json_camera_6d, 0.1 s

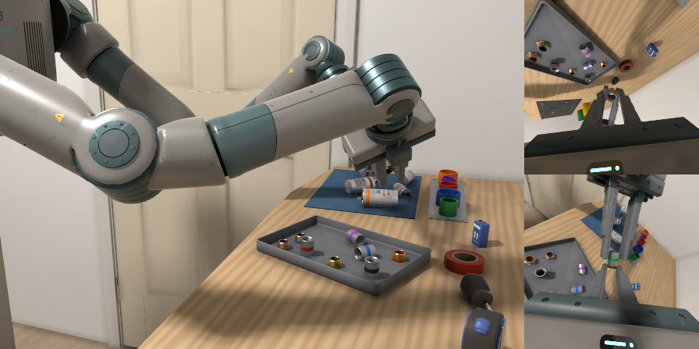R 220 2 876, 24 43 87, 91 -42 -5, 21. L 207 -29 899, 33 80 -50, 94 -23 25, 32. Camera 376, 0 -96 -27
{"right": {"position": [0.220, 0.002, 0.876], "rotation": [-0.341, -0.802, 0.490, 0.909, -0.415, -0.047], "gripper": 0.021}, "left": {"position": [0.207, -0.029, 0.899], "rotation": [-0.090, 0.552, 0.829, 0.939, -0.230, 0.255], "gripper": 0.032}}

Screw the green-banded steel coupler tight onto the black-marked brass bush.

{"right": {"position": [0.220, 0.002, 0.876], "rotation": [-0.341, -0.802, 0.490, 0.908, -0.415, -0.047], "gripper": 0.000}, "left": {"position": [0.207, -0.029, 0.899], "rotation": [-0.465, 0.598, 0.653, 0.820, 0.012, 0.572], "gripper": 0.032}}
